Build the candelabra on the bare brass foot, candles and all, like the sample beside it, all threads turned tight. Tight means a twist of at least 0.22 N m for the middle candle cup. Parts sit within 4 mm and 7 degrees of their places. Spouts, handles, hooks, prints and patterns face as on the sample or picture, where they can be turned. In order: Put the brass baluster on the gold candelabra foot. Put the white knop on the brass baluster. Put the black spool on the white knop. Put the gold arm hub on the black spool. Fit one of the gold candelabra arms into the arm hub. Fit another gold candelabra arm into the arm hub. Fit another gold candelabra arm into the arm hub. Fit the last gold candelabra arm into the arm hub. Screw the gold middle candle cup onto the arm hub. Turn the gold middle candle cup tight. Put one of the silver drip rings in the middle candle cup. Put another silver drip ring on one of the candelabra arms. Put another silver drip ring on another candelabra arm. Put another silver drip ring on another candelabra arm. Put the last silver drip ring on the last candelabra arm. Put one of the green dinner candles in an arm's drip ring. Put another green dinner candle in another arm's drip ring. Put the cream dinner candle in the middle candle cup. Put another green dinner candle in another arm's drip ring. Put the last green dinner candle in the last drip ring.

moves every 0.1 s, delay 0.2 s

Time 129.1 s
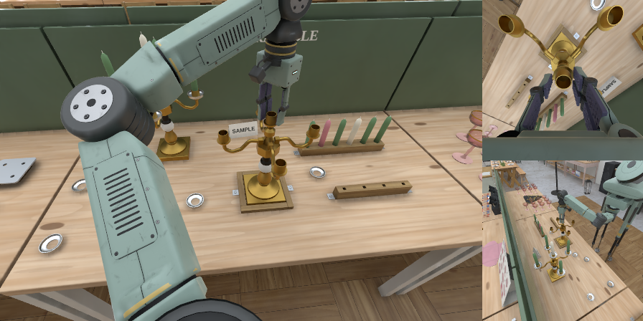C545 R520578368500600500424500565037e451548317

R500500500500441500500
R500500500500438499500
R500500500500439499500e500482490
R499500500499438500500e501489494
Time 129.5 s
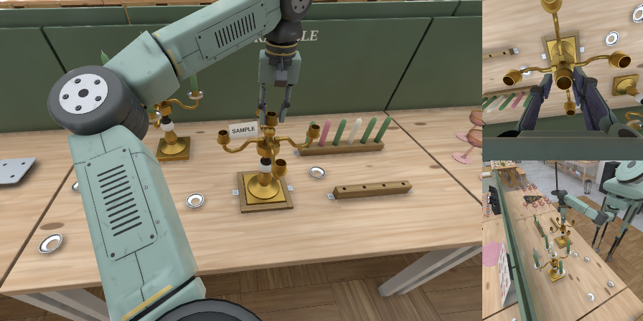C545 R520578368499600500400499497037e451543315

R499499500499439500500e501494497
R500500500500438500500e499501500
R500500500500439500500e499499499
R500500500500438500500e499502501
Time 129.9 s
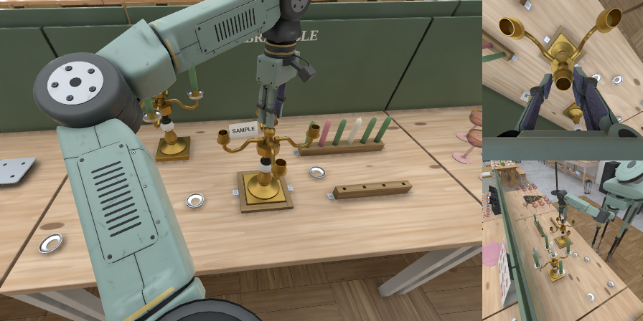C545 R519578368500600499440499420037e452538313

R500500500500439500500e500499499
R500500500500438500500e500501500
R500500500500437500500e500499499
R500500500500438500500e500501501
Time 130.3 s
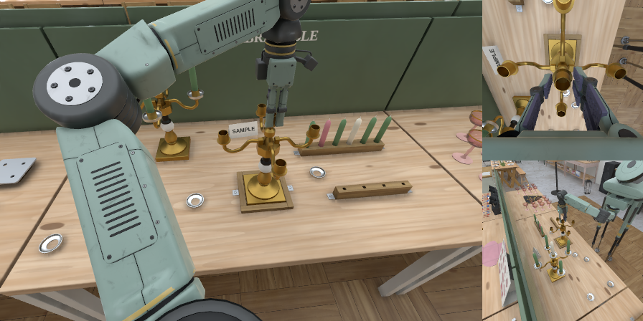C545 R520578368500600499524499403037e451538313

R500500500500438500500e500499500
R500500500500438500500e500501501
R500500500500439500500e500498499
R500500500500438500500e500500500
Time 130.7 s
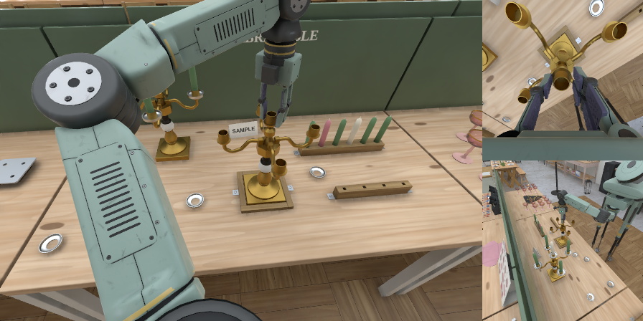C545 R520578368501600500590499457037e451539312

R500500500500438500500e500498499
R500500500499439500500e500501501
R500500500499437500500e501499500
R500500500500438500500e500503502
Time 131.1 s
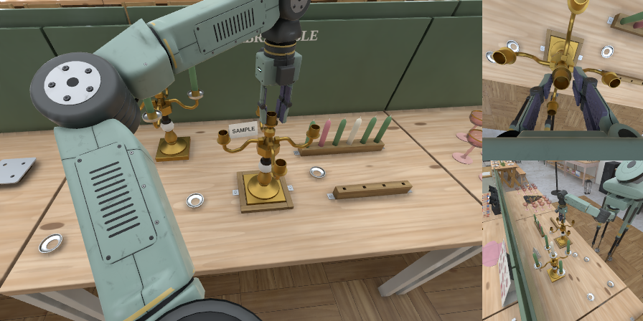C545 R520578368500600500590500543037e451538312

R500500500500438500500
R500500500500439500500e502490495
R500500500500443500500e502493497
R500500500500452500500e500501501
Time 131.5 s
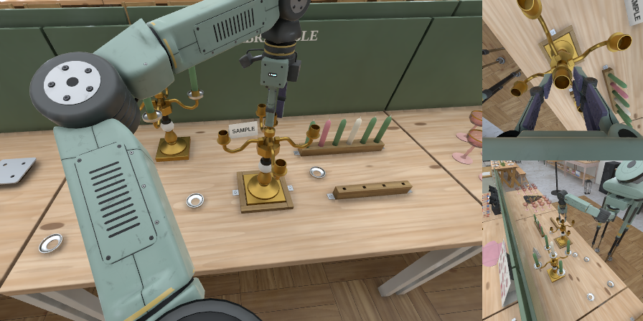C545 R520578368501600500524500597037e451538312

R500500500499467500500
R500500500499484500500
R501500500500496500500
R500500500
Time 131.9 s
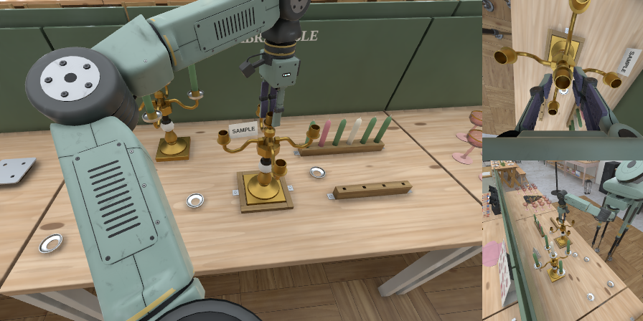C545 R519578368500600499465501594037e452537311

hold
R500500500500500500463
hold
hold
